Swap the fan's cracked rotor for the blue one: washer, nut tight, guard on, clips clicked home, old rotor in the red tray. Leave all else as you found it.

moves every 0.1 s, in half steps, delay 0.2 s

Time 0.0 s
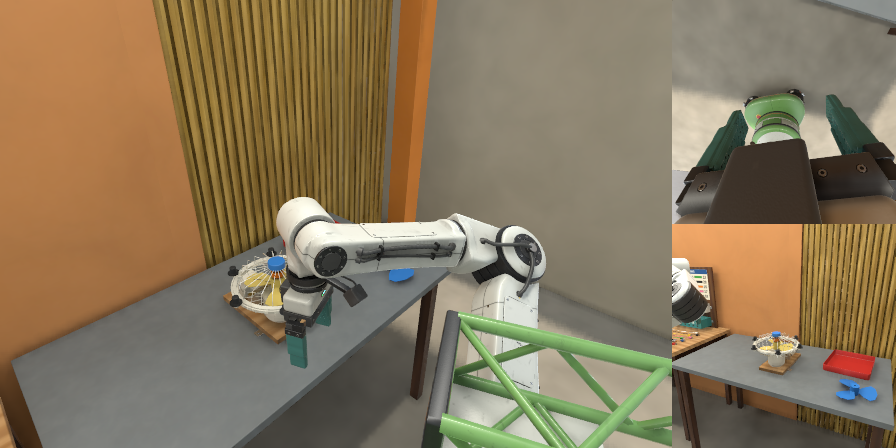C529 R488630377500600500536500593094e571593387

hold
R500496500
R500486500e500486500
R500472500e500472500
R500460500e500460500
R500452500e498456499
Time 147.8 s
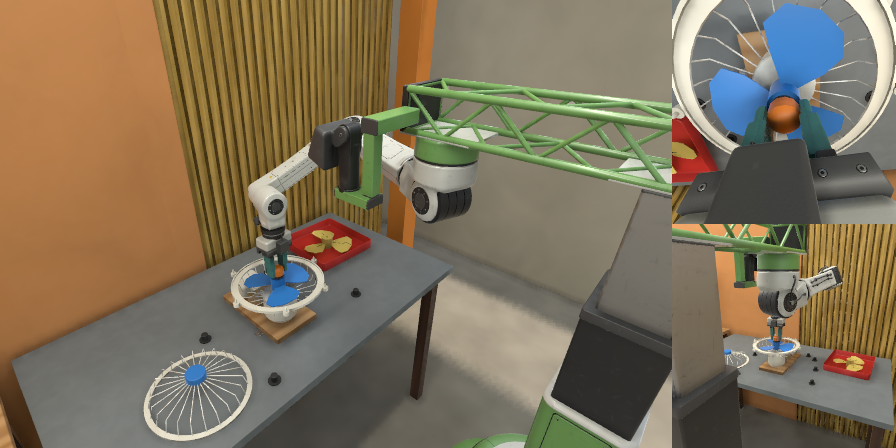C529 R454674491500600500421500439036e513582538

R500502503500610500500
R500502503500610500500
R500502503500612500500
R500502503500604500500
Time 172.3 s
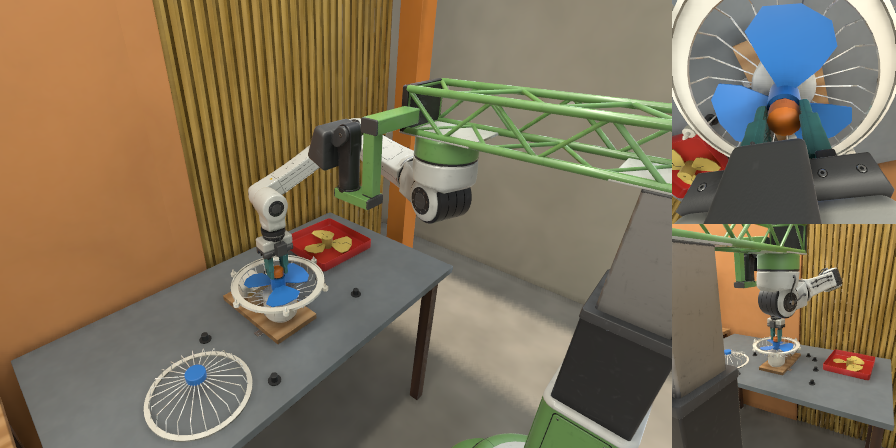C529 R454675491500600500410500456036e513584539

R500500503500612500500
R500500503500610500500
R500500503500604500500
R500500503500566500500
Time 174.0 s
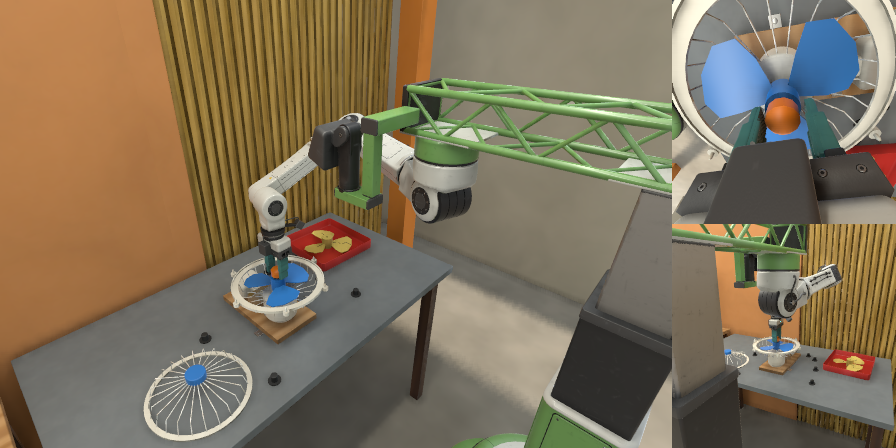C529 R454675491500600500422500563047e512582538

R503500500500394500500
R500500500500394500500
R500498500499394501500
R500498500499392501500
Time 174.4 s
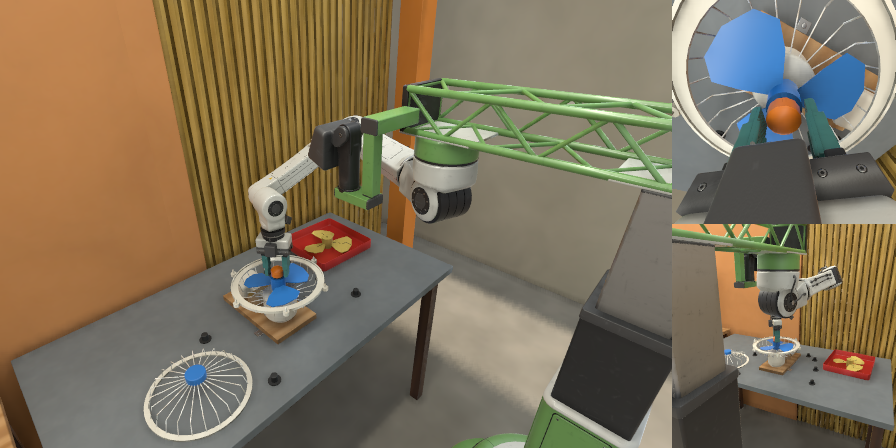C529 R454675491500600500400500495047e513584539

R501500501501392501500
R500500500501394501500
R500500497500394500500
R500500500500392500500
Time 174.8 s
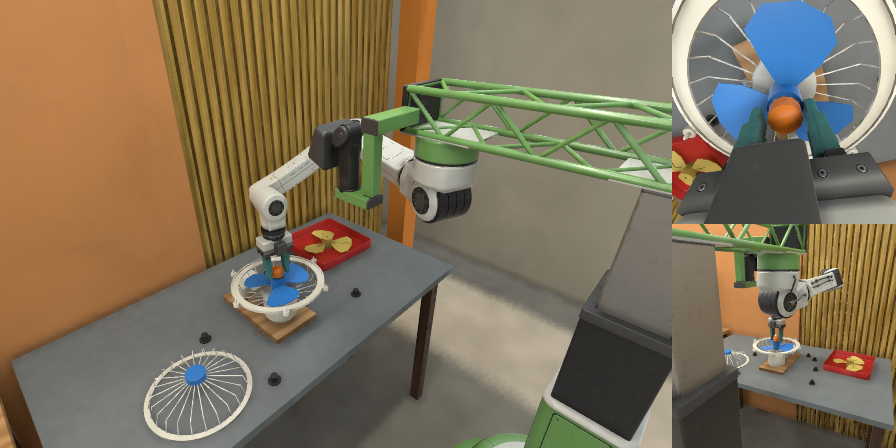C529 R454675491500600500433500426047e514586540

R500498500500392500500
R500498500500394500500
R500500500500394500500
R500500500500394500500
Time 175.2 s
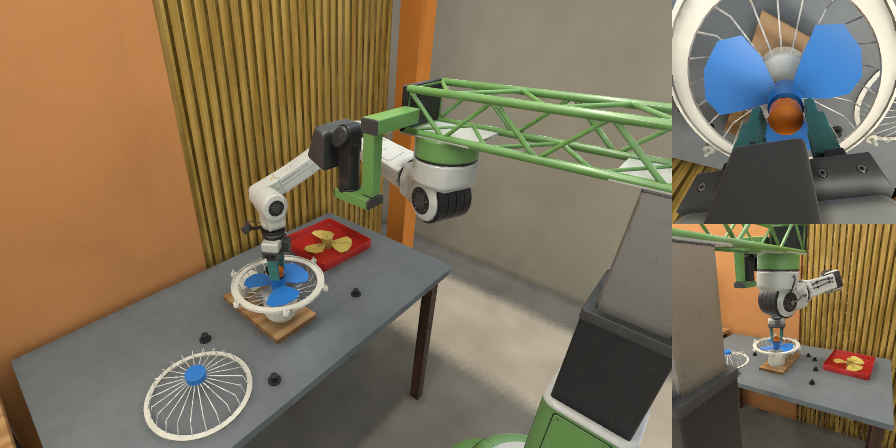C529 R454675491500600500505500400047e514588540

R500498500500394500500
R501498499500392500500
R501500499500392500500
R500500500500394500500
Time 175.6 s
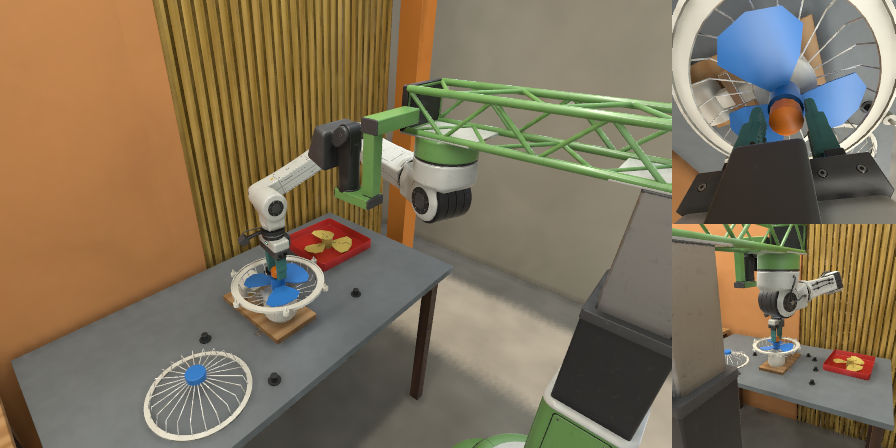C529 R454675491500600500574500433047e514589540

R500500500500394500500
R500500500500394500500
R500500500500392500500
R501498501500392500500
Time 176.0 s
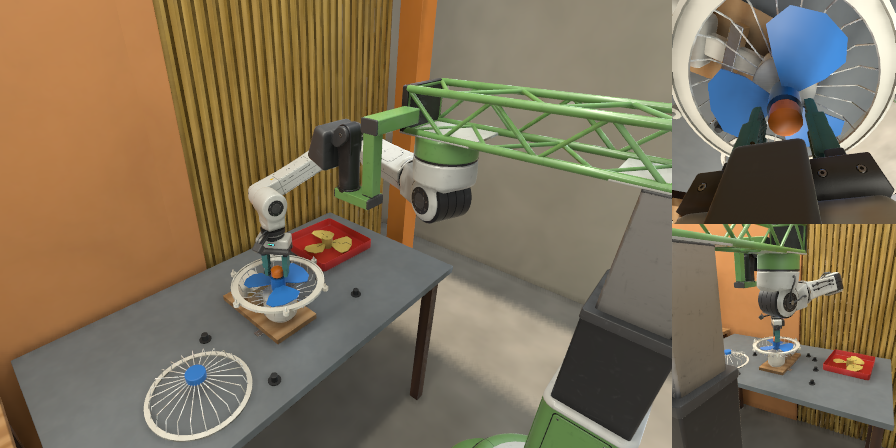C529 R454675491500600500600500505047e515590540

R501498501500400500500
R500500500500438500500
R500500500500476500500
hold
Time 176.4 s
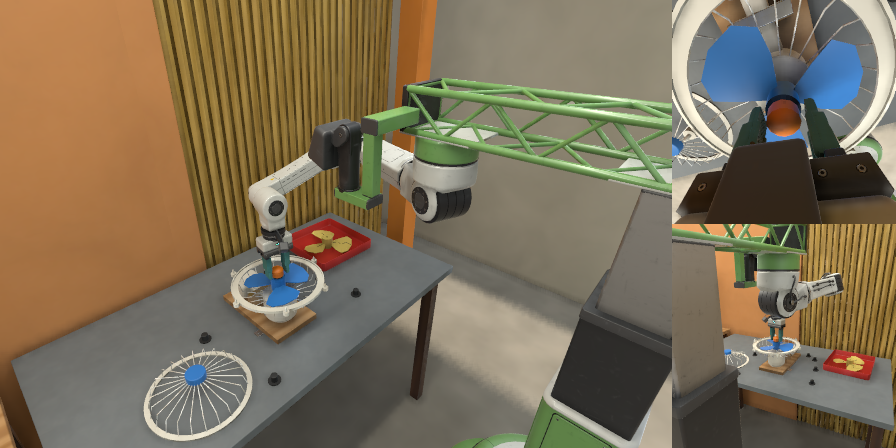C529 R454675491500600500571500571047e515591541

R501498499500500500460
R501500499500502500460
R500500500500502500460
hold
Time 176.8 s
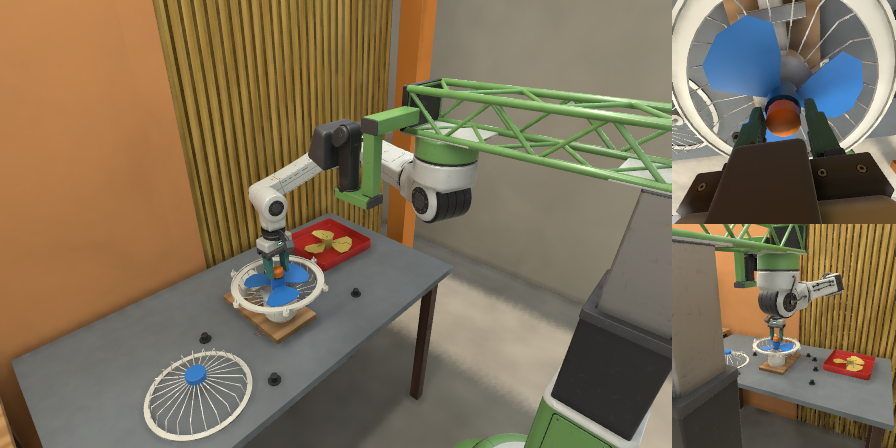C529 R454675491500600500567500574047e515591541

R500498500500500500461
hold
R501498501500508500500
R501498501500544500500
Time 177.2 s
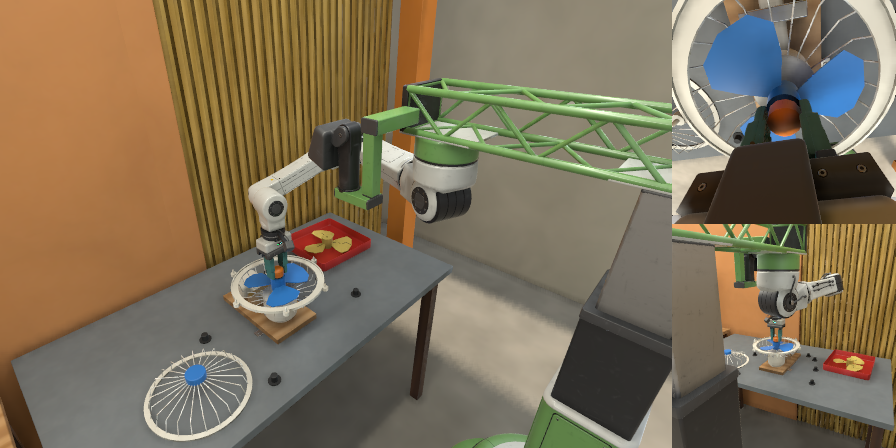C529 R454675491500600500568500574036e515591541

R501498501500582500500
R501498501500604500500
R501498501500608500500
R500498500500608500500
